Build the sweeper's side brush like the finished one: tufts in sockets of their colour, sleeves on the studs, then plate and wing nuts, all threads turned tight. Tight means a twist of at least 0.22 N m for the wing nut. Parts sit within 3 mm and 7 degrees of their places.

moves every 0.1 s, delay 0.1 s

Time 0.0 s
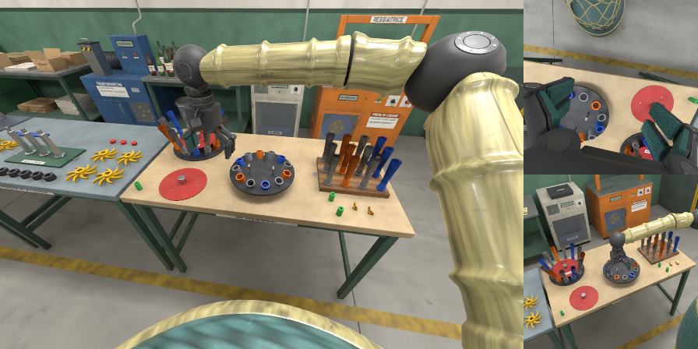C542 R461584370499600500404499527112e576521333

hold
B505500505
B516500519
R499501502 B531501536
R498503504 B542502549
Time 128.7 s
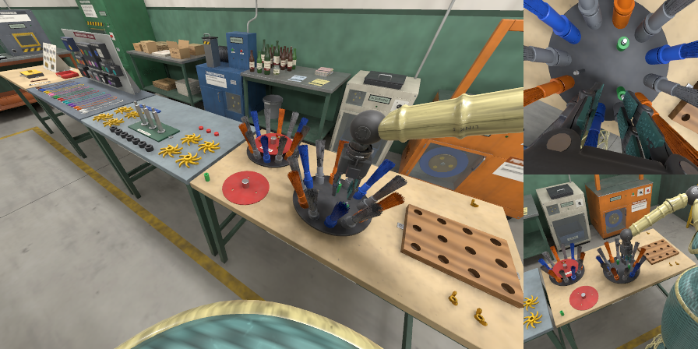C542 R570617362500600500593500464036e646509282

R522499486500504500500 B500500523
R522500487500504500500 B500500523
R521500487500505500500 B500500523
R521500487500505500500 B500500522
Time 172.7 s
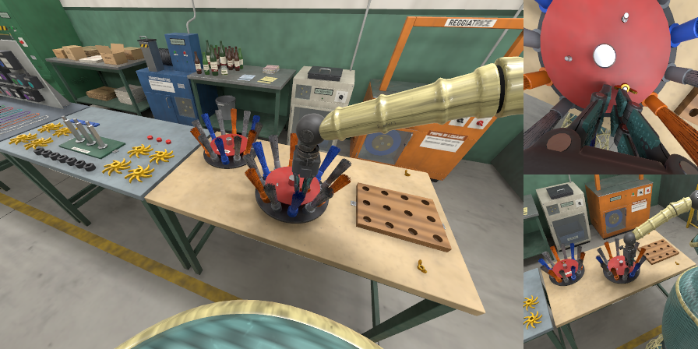C542 R534622368500600500600500494012e626513307

R507501505500454500506
R506500506500454500500
R506500506500454500507
R506500505500454500500
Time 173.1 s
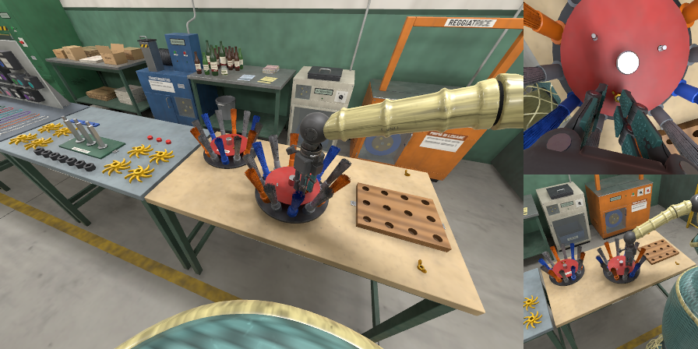C542 R537622371499600500580500560024e632521308

R506502504500457500500
R504507503500473500500
R501513501
R499512500
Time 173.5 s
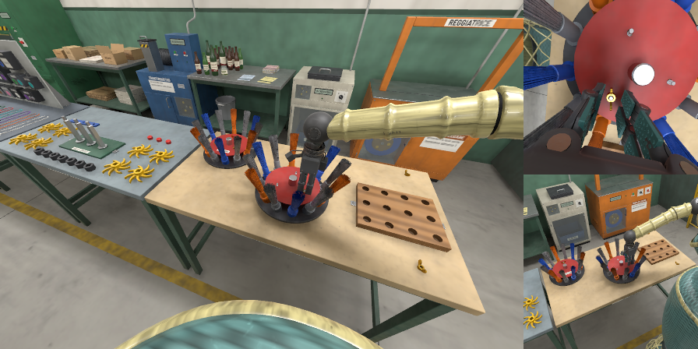C542 R540624373499600500533500594030e635528309

R499508500500500500470
R500504500
hold
hold
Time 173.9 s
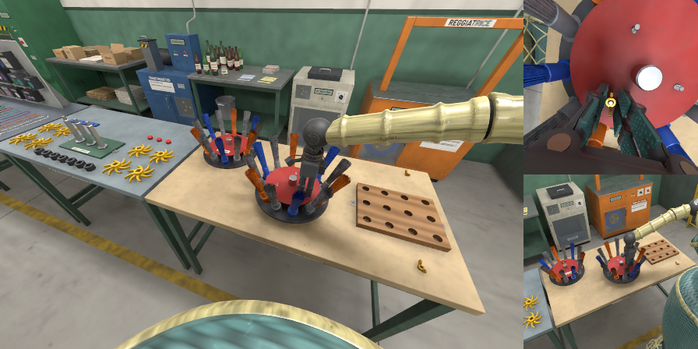C542 R540628373499600500532501595012e635530310

R500500500501504500500
R500500500500520500500e498497500
R500500500500537500500
R500500500500546500500
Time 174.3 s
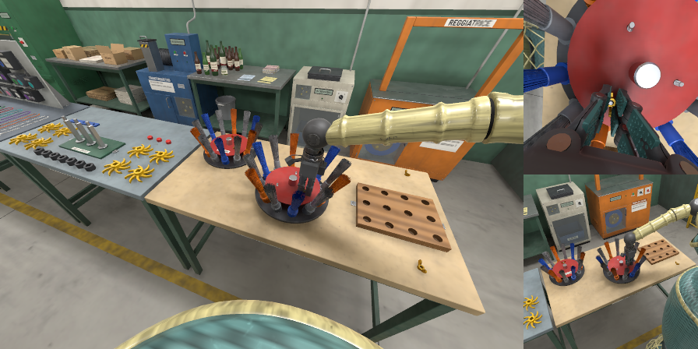C542 R540628373499600500544500590012e635529310

R500499500500547500500
R500499500500547500500
R500499500500547499500
R500499500500547499500
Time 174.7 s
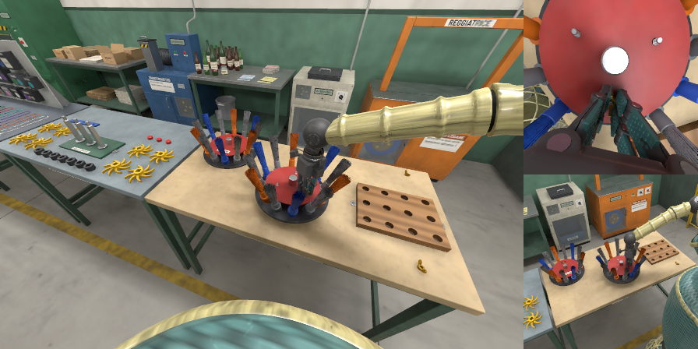C542 R540628373499600500592501540012e632523309

R500499500500546500500
R500499500500541500500
R500499500500533500500e492490499
R500499500500520499500
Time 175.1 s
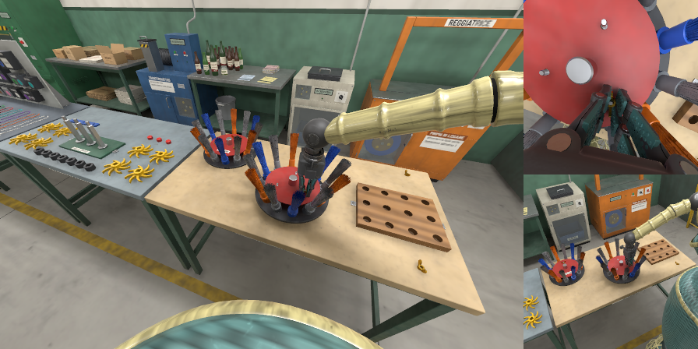C542 R540628373499600500597501475012e627516308

hold
R500499500500503500500
hold
R500499500500502500518
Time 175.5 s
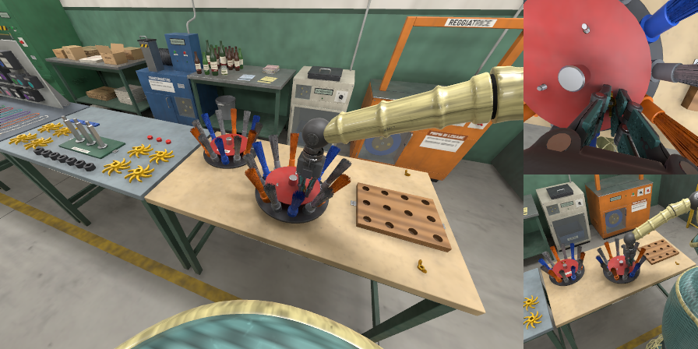C542 R540628373500600500592500460012e626514308

hold
hold
hold
R499499500
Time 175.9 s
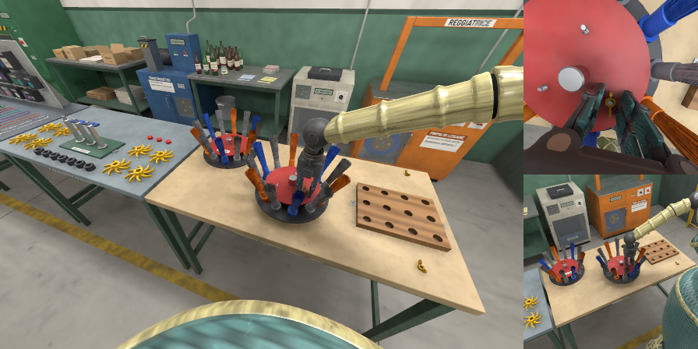C542 R540627373500600500591500459030e626514308

R499491500
R500480500
R501467499
R501457499500499500500
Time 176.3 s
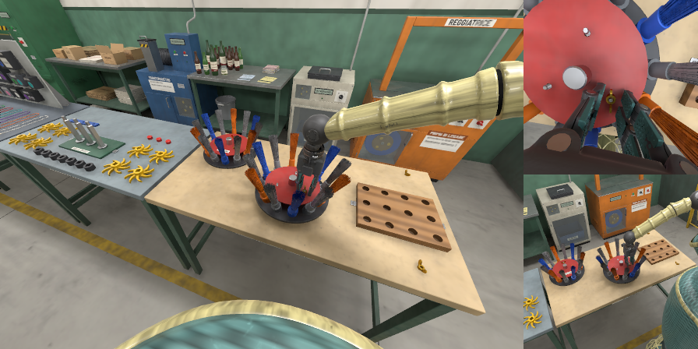C542 R540623373500600500591500458030e626512306

R504451497500498500500
R508449495500497500500
R514450490499497500500
R520456485499497500500
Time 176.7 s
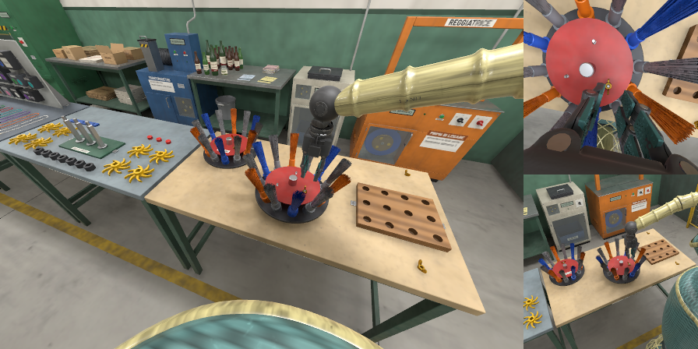C542 R542603371499600501592501461030e629504297

R528468480500497500500
R535480476500497500500e531501465
R540495472499497500500e535509465
R543507470499497499500e536514464
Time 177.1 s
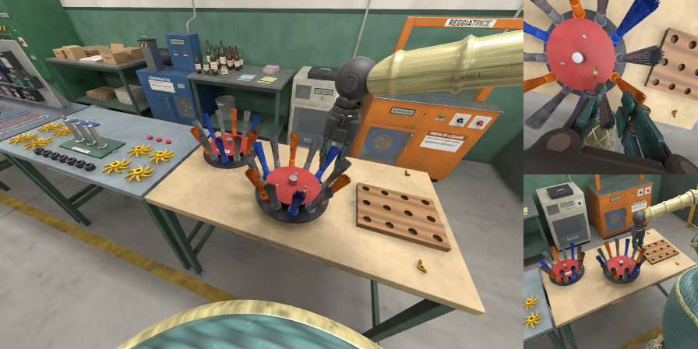C542 R554588363499600501594501465030e640501283

R543514470499497499500
R542516470499496500500
R541518471500496500500
R541520471500496499500
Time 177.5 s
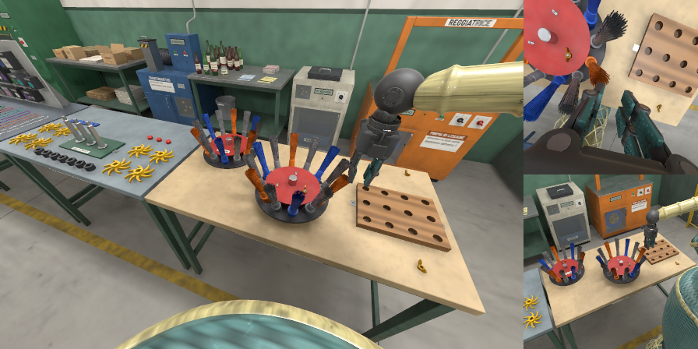C542 R573592350499600500595501470030e656509266

R541522471499496499500
R540522471499496500500
R539523472500497500500
R540525472500497499500e525535459
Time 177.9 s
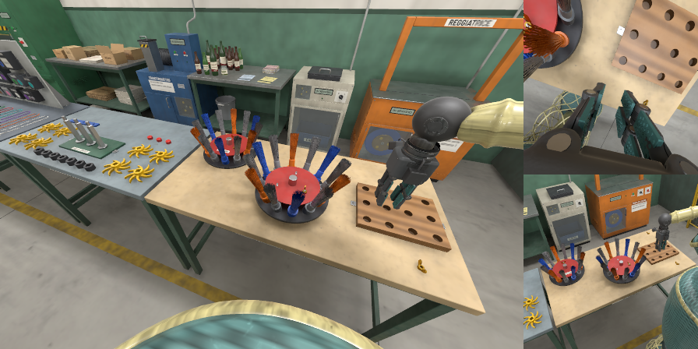C542 R591602338499600500597501476030e670520248

R539526473499496499500
R537528473499496499500
R535531475500497499500
R533534476500497499500
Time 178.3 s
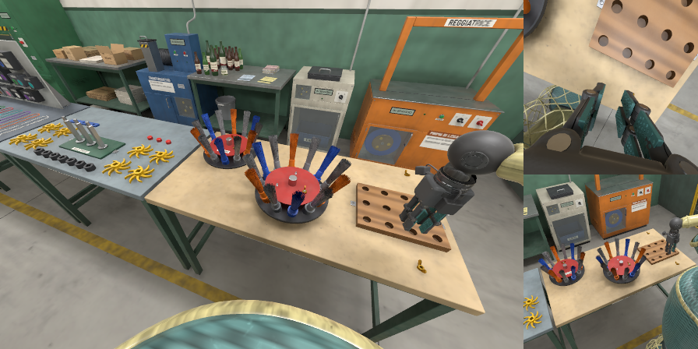C542 R609614326499600500598501481030e680536230

R530538479500497500500
R526542482500497500500
R519542487
R511539491500498499500
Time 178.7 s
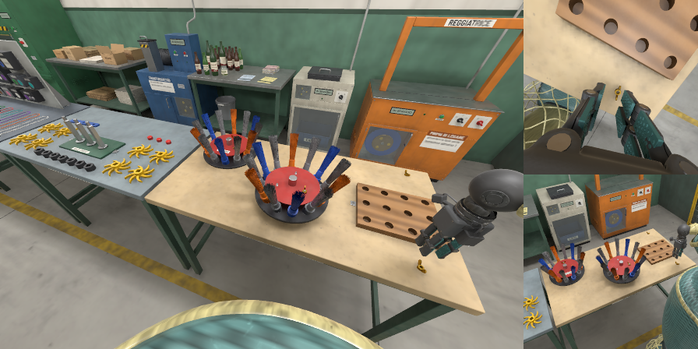C542 R623630317499600501599501485030e684553214

R505530496
R502520499
R500509500
hold
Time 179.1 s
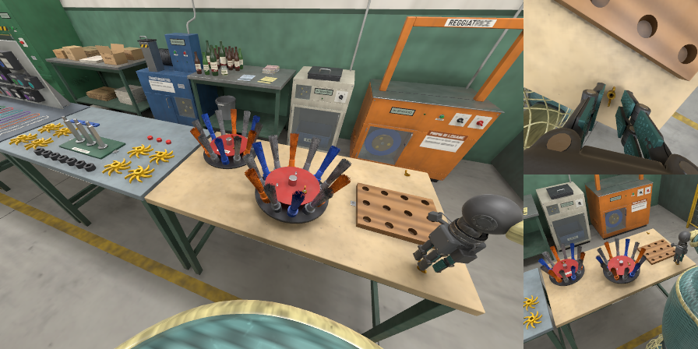C542 R626644314500600500599500487030e685558213

R499499500
hold
R500500500
R500503499
R500507499
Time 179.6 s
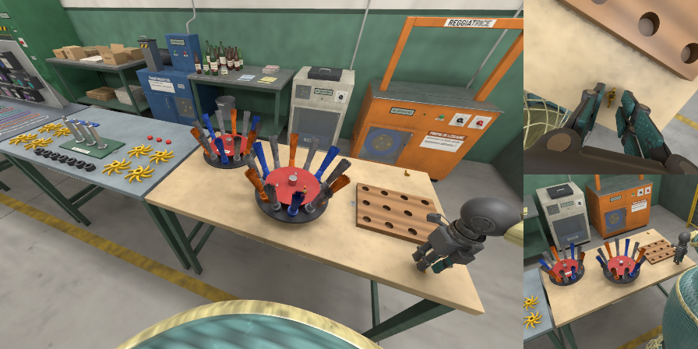C542 R626645314500600501599500487030e685558213

R500514500500501500500e500504504
R500518501e500504507
R500513500e500503504
Re500500500
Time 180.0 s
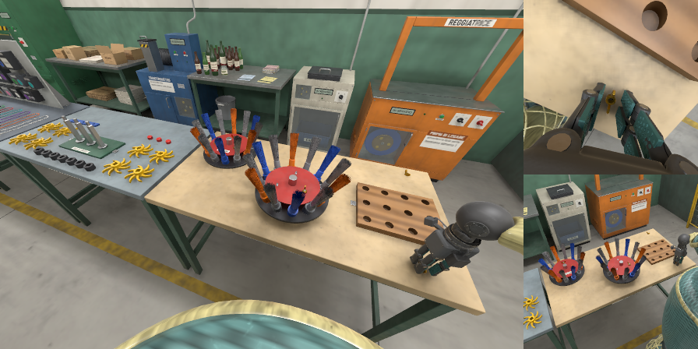C542 R627650314500600500599500486030e686559214

hold
R499499500500500500470
hold
hold
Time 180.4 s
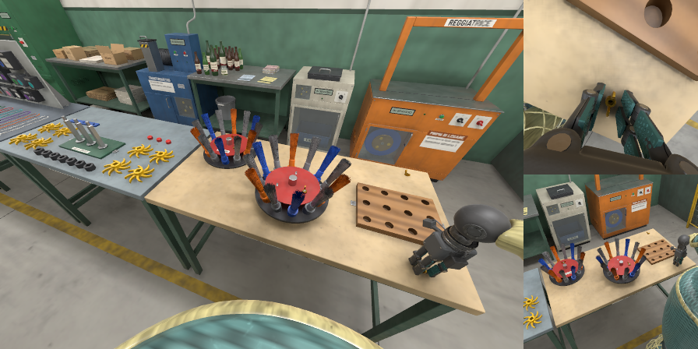C542 R627651314500600500599501486030e686559214

hold
hold
hold
hold
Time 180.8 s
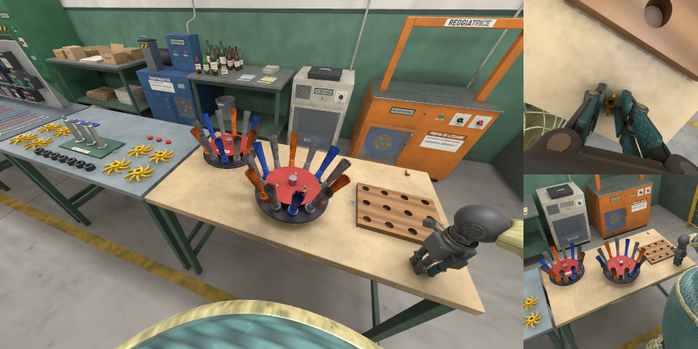C542 R627651314500600500599501486016e686559214

hold
hold
hold
R499490500
R499479500
